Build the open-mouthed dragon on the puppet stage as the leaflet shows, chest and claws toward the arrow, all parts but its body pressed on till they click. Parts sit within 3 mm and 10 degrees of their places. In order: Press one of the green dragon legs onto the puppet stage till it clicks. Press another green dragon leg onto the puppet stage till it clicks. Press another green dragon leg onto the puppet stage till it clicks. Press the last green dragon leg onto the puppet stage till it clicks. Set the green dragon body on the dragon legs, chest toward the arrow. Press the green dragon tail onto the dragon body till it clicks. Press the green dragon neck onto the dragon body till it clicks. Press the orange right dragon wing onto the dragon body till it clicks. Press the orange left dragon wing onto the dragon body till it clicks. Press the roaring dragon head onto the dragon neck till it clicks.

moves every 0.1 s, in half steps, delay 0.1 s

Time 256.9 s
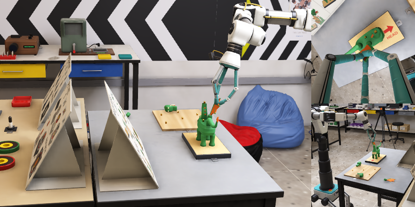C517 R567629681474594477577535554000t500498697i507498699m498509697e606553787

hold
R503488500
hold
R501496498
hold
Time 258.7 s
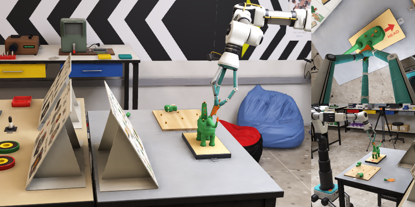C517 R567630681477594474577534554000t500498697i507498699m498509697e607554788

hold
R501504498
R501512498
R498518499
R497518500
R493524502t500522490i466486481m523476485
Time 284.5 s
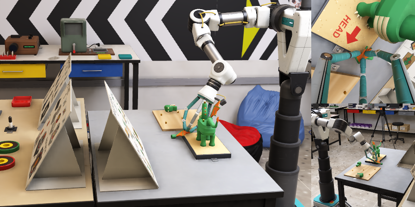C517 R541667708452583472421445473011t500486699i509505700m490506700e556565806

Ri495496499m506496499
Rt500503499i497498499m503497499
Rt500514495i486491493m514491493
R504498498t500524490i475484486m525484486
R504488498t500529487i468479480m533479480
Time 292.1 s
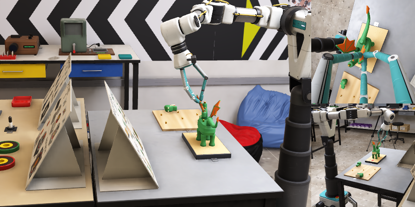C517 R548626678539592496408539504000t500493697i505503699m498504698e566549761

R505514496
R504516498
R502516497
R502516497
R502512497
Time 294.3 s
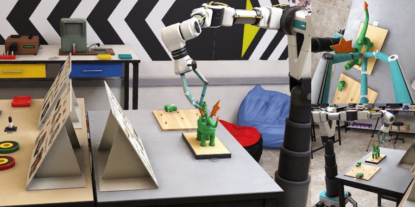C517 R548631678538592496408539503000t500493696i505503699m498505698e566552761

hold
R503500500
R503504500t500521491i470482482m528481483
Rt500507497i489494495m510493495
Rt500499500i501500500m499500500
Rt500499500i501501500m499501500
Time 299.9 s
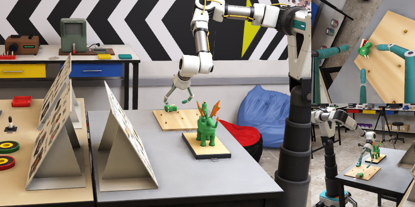C517 R529653776484571569517570431078t500454699i539523700m461523700e561549799

R493540542
R490550553
R490552553
R490546546
R492534537500498503500e505536536
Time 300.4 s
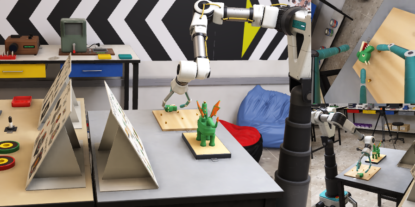C517 R526663785484571569516570431078t500454699i539523700m461523700e561554804

R497526528e504538531
R499516517e503530522
Re502516511
R502500501500500500500
Rt500503500i497499500m502498500
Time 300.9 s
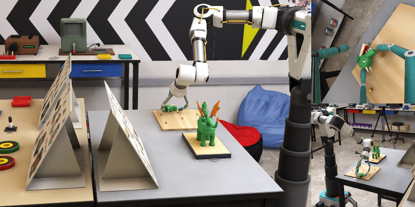C517 R526667789483571569516571431078t500454699i539523700m461523700e562559809

R501496498t500505500i496498500m504497500
Rt500505500i496498500m504497500
Rt500505500i496497500m505498500
Rt500505500i496497500m505498500
Rt500501500i499499500m502499500
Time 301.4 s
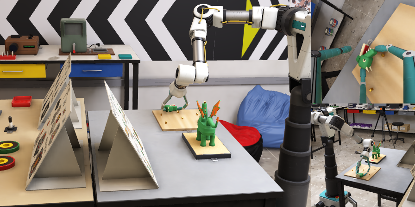C517 R525666789483571569517570431065t500462700i535519700m466519700e562559809

Rt500504499i494497499m506496499
Rt500507498i488494497m512494497
Rt500510498i485492497m515492497
Rm514494497
Rt500495502i498503501m501503501
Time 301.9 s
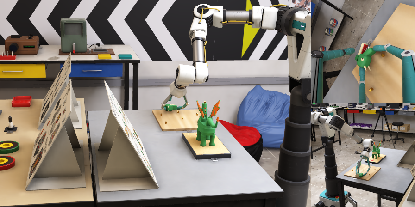C517 R525666789483571569517570431054t500471697i533515699m468514699e562559809

Rt500492502i497505501m501505501
Rm502505501
Ri496502500
Rm504501499
Ri496500499
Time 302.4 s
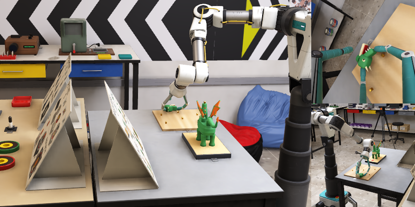C517 R525666789483571569516571431062t500464699i533520700m466519700e562559809

Ri495499499m505500499
hold
R503496500m506499499
R503486500i494499499
R503476500i494498499m507498499
R501462498
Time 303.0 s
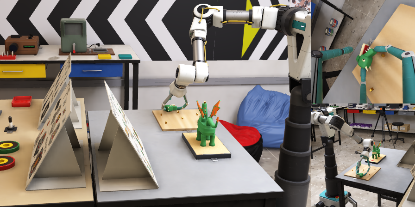C517 R526666789483571569517570431062t500464699i533520700m467520700e562559809

R502452497i493498499m507498499
R502446497m508498498
R502448497i492498498m508497498
R503462500i492497498
hold
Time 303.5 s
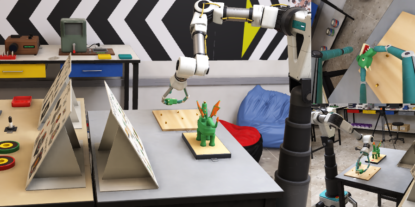C517 R525656789483571568516570431061t500464699i533518699m467518699e563553812

Ri491498499m509498499
Ri491498499
hold
hold
Ri490498499m510498499 B501499504
B503495514
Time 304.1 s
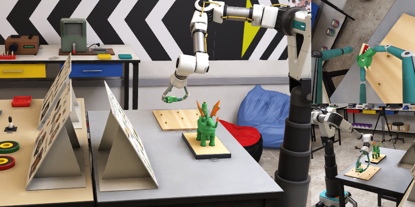C517 R525655789483571568517570431060t500464699i533518699m467518699e562552811

B506488528
Ri489498499 B510482543
Rm511498498 B513477555
Ri489498498 B515474565
B517472571
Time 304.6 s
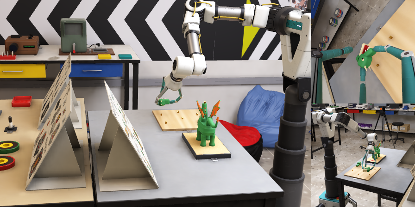C517 R512655772472571565528571435060t500464699i532518700m468518700e545553801

Ri488499498m512498499 B518471574
B518472574
B517474570
Rm513498498 B515476562
Ri488498497 B512480551
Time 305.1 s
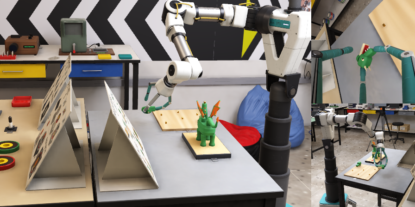C517 R498656743457571555544570444060t500464699i532518700m467518700e522552778

Rm513498497 B508485538
B505491523
Rm514498497
Ri487498498
hold
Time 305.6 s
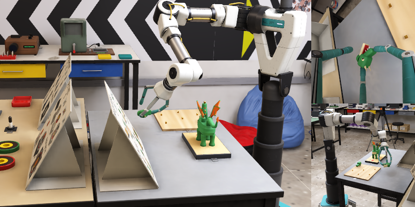C517 R495655733452571552548570448060t500464699i532518699m468518700e517552770

hold
Ri486498498m514498497
hold
hold
Ri485498498m514498497
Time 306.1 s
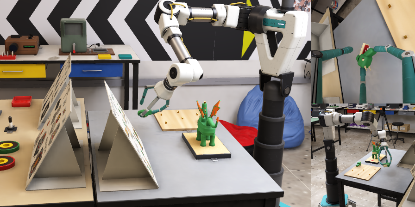C517 R495655733452571552548571448060t500464699i533518699m468518699e517552771

hold
R503496500m515498498
Ri484497498
hold
Ri484497497
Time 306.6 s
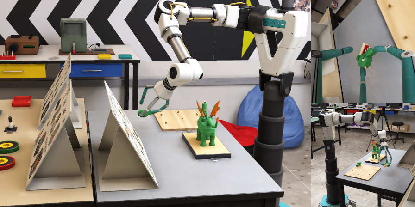C517 R495655733452571552548570448060t500464699i532518700m468518700e517552771

Ri484497497
R507482498501500496500
R513462492502498491500i484497497m516497497
R524428485501496483500
R533398480502492474500
R539374472501492468500i483497497m517497497e504428521
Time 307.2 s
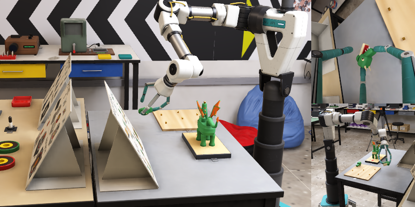C517 R497649732456573552553568449060t500464699i532518700m468518700e517547773

R545362471502490464500e507426520
R551358466503488460500i483497496e511426516
R556360462502486451500e520414507
R567380455501482443500m518497497e521428496
R577408445500480434500e521448483
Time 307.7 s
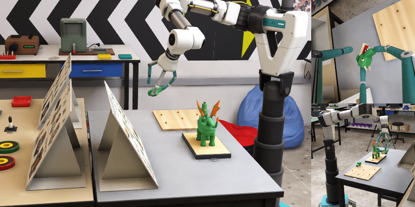C517 R506626726471582550571553454060t500464699i531518699m468518700e518534776

R585442441497476428500e518468473
R587468438494476425500e511494468
R587486438490474424500m519497496e503520470
R587498438486474426500e496542472
R587508438483474427500i482497496e493558470
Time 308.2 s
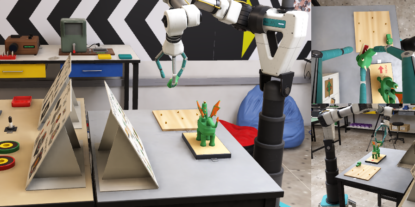C517 R524614714505589546593512467060t500464699i532518699m468518700e522528771

R587514438480476427500e492570471
R586524440477476427500i482497497m519497496e492580471
R584534443475478431500e493586470
R575536451478482440500m520497496
R559530462481486453500
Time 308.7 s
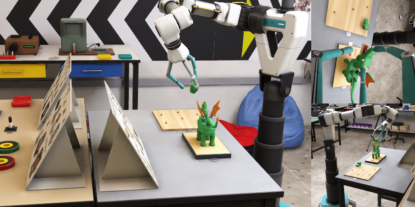C517 R545618701545581537589457488060t500464699i532518699m468518699e521544763

R539520475486492469500
R522510487
Ri481497496
Rm520497496
hold
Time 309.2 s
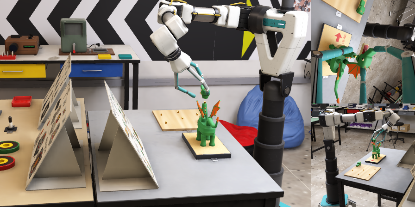C517 R552621696557575534581441496060t500464699i532518699m468518699e521550762

hold
R501504498501500498500m521497496
R501510496i480497496
R501516496501502498500
R502516497501502498500
R503516500
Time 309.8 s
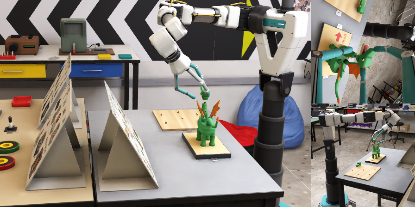C517 R552623696558574534580440495060t500464699i532518699m468518699e521552761

R503516500
R503512500
Rm521496496
Ri479496496m521495496
Ri478496496
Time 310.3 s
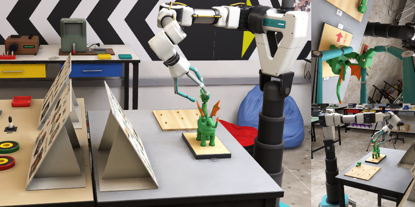C517 R552626696558574534580440495060t500464699i533519699m469520699e521553761

hold
Ri477496496m520494496
R504506501m520493496
R504512501
R503512500i476495496
R503506500m520492496
R503500500i475494495e500496497
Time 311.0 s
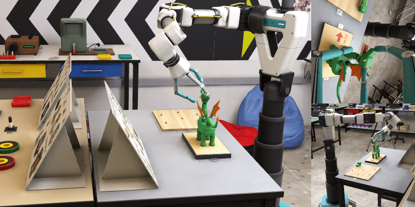C517 R552627696559574534579439495061t500464699i534520700m470521699e521554760

Ri474493495m519491496
Rm519491496
Ri474493494m519491496
Ri474493494
Ri474493494
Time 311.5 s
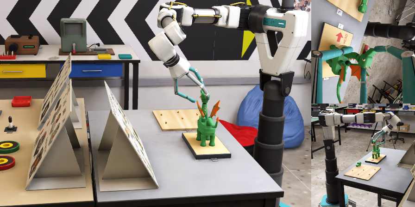C517 R552626696559574534579439495060t500464699i533519700m469519699e521553760

R503502500i474493494
Ri473493494
Rt500498500i475494494m518493496
Rt500492500i480497495m513496497
Rt500491500i483498496m510498498
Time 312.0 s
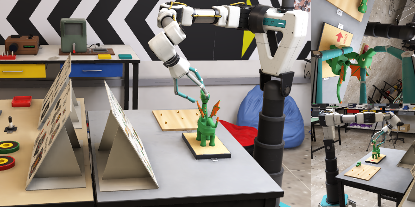C517 R552626696559574534579439495062t500461699i532519699m468518699e521553760

Rt500494500i484499496m509498498
Ri486498497m508499498
Ri487498497m508499498
Ri489498498m507500499
Ri490498498m506500499
Ri491498499m504500500
Ri492497499m503501500
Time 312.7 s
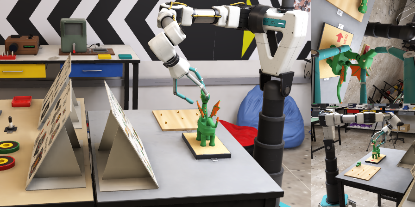C517 R552626696558574534580440495068t500455699i532522698m467520699e521553760

Ri494497499m502501500
Ri495497500m502501500
Ri496498500m501501500
Ri497498500m499501500
Ri498498500m498501500
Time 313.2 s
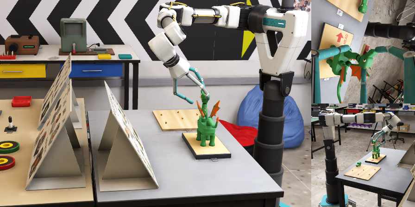C517 R552627696558574534580440494070t500455699i533522699m467521699e521553760

Ri499498500m497501500
Ri499499500m496501501
Ri500499500
Ri501500500
Rm499500500
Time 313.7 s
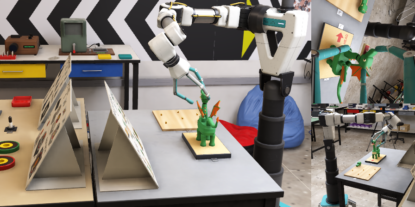C517 R552627696558574534580440494073t500455699i535521699m462523700e521553760

Ri501500500
Ri501500500
Ri502501501
R500492497
R492484494i502501500
R486474489
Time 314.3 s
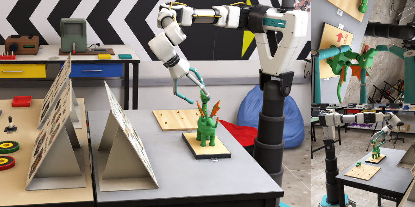C517 R552627696558574534580440494076t500455699i538522700m461523700e521553760

R478466486
R477464485
R478466486
R486474489
hold
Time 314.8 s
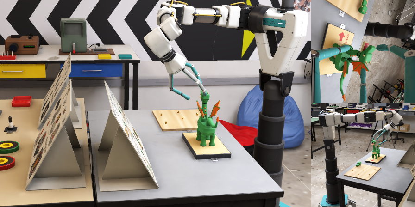C517 R547621693558574534580440494076t500455699i539522699m461523700e522551758

hold
hold
hold
R509478502498502509500t500504500i496498500m504498500
R515458504497506518500t500510500i491495500m509495500e493456525
